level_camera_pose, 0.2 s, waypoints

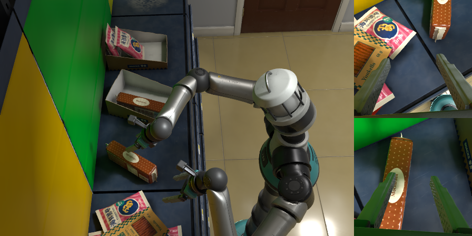R -197 1322 838, -49 82 30, 52 0 85, 56. L -57 1290 636, -59 77 26, 40 0 91, 75. Camera 2643, -2 81 58, 100 3 0
R451831459451582530552500585056 L486823409441577526540500591075

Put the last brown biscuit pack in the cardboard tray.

R450831452451582531554500584056
